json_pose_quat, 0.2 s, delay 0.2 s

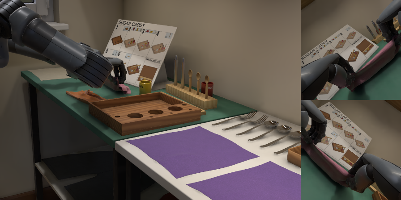R 582 -177 861, 41 -7 -91, 89 -18 42, 0, tips 17 35 122, 24 48 124, 6 45 123, -13 47 121. L 645 -6 863, 36 -19 -91, -81 43 -41, 0, tips 18 -44 122, 25 -58 123, 6 -51 125, -13 -51 121. Base. Camera -591 -1311 1264, 74 61 -29, 64 -77 2
{"right": {"position": [0.582, -0.177, 0.861], "rotation": [0.164, 0.754, 0.621, 0.140], "gripper": 0.000, "thumb": [0.017, 0.035, 0.122], "index": [0.024, 0.048, 0.124], "middle": [0.006, 0.045, 0.123], "ring": [-0.013, 0.047, 0.121]}, "left": {"position": [0.645, -0.006, 0.863], "rotation": [0.107, -0.505, 0.837, -0.180], "gripper": 0.000, "thumb": [0.018, -0.044, 0.122], "index": [0.025, -0.058, 0.123], "middle": [0.006, -0.051, 0.125], "ring": [-0.013, -0.051, 0.121]}, "base": [0.000, 0.000, 0.000]}

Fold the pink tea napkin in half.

{"right": {"position": [0.604, -0.185, 0.893], "rotation": [0.143, 0.759, 0.624, 0.119], "thumb": [0.022, 0.068, 0.106], "index": [0.022, 0.026, 0.112], "middle": [0.006, 0.036, 0.118]}, "left": {"position": [0.667, -0.012, 0.898], "rotation": [0.094, -0.509, 0.841, -0.154], "gripper": 0.001, "thumb": [0.022, -0.076, 0.103], "index": [0.023, -0.042, 0.116], "middle": [0.006, -0.039, 0.118]}}
